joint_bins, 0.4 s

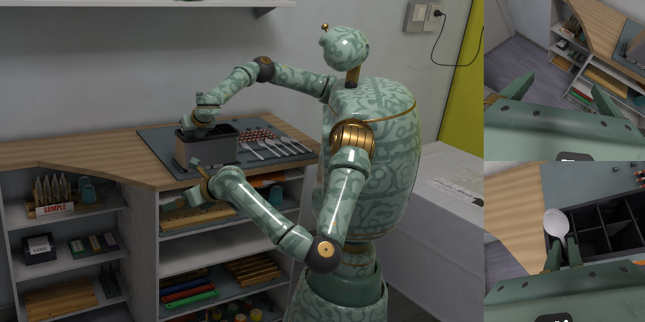R joints 116 -3 -113 70 -141 118 -96, 603 -59 139, 40 -52 -75, -80 -60 -1, 15. L joints 17 52 -1 122 -138 69 160, 535 299 92, 71 -41 -57, -49 -87 1, 110. Torso joints 274. Base. Camera 228 1472 782, 11 -90 -42, -99 -15 7

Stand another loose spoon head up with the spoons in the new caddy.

131 126 129 129 130 131 127 34 128 128 128 128 128 128 128 255 128 128 128 128
